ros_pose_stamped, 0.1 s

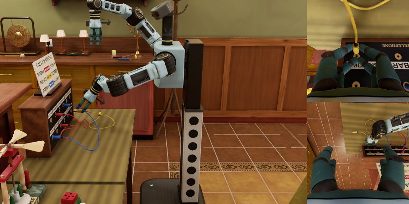R 471 -55 478, 0 0 -100, 0 100 0, 112, tips 19 -66 131, 19 66 131, -19 66 131, -19 -66 131. L 565 59 96, 61 -2 -79, 3 100 0, 10, tips 18 8 131, 19 -18 131, -19 -6 130, -19 6 131. Base. Camera 165 1859 749, -2 -95 -32, -100 2 1
right_pose: {position: {x: 0.4714, y: -0.0547, z: 0.4784}, orientation: {x: 0.000, y: -1.000, z: 0.001, w: 0.001}}
right_gripper: {position: 0.1117}
right_thumb: {thumb_x: 0.0186, thumb_y: -0.0658, thumb_z: 0.1312}
right_index: {index_x: 0.0186, index_y: 0.0657, index_z: 0.1312}
right_middle: {middle_x: -0.0186, middle_y: 0.0657, middle_z: 0.1312}
right_ring: {ring_x: -0.0186, ring_y: -0.0657, ring_z: 0.1312}
left_pose: {position: {x: 0.5649, y: 0.0590, z: 0.0964}, orientation: {x: 0.012, y: 0.946, z: -0.005, w: 0.323}}
left_gripper: {position: 0.0100}
left_thumb: {thumb_x: 0.0183, thumb_y: 0.0085, thumb_z: 0.1311}
left_index: {index_x: 0.0186, index_y: -0.0178, index_z: 0.1306}
left_middle: {middle_x: -0.0186, middle_y: -0.0059, middle_z: 0.1304}
left_ring: {ring_x: -0.0186, ring_y: 0.0056, ring_z: 0.1305}
base: {forward: 0.0000, left: 0.0000, turn_left: 0.000}

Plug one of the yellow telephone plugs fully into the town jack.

right_pose: {position: {x: 0.4713, y: -0.0546, z: 0.4784}, orientation: {x: 0.000, y: -1.000, z: 0.001, w: 0.001}}
left_pose: {position: {x: 0.5687, y: 0.0592, z: 0.0967}, orientation: {x: 0.013, y: 0.946, z: -0.005, w: 0.323}}
left_gripper: {position: 0.0000}
left_thumb: {thumb_x: 0.0183, thumb_y: 0.0016, thumb_z: 0.1284}
left_index: {index_x: 0.0196, index_y: -0.0065, index_z: 0.1266}
left_middle: {middle_x: -0.0186, middle_y: 0.0036, middle_z: 0.1260}
left_ring: {ring_x: -0.0186, ring_y: -0.0040, ring_z: 0.1261}
base: {forward: 0.0001, left: 0.0000, turn_left: 0.000}
